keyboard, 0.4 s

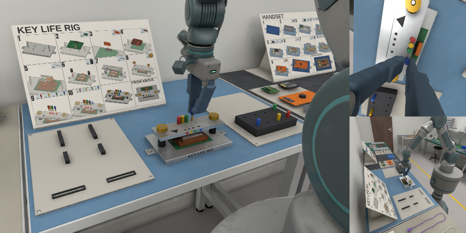R 62 314 665, -2 100 4, -46 -4 88, 9. Base. Camera 396, 1 45 89, 100 -2 0

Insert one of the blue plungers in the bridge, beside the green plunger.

> f2 x1
